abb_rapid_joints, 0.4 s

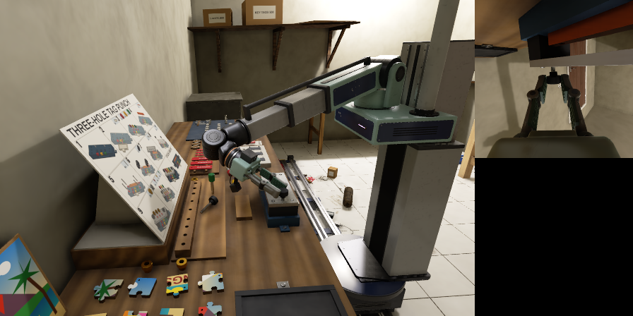R joints -27 78 134 136 63 -107 71, 522 455 100, -72 59 -36, -64 -77 3, 25. Torso joints 687. Base. Camera 648 1079 443, -3 -93 -37, -100 5 -3
MoveAbsJ [-26.7,77.8,133.8,135.7,62.9,-107.1,70.6], vmax, fine, tool0;
g_MoveTo 25.2;
Set_torso [686.6];
Set_base [0.0,0.0,0.0];

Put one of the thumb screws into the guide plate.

MoveAbsJ [-26.8,77.3,134.5,136.4,62.5,-106.8,70.2], vmax, fine, tool0;
g_MoveTo 40.2;
Set_base [0.0,0.2,0.0];
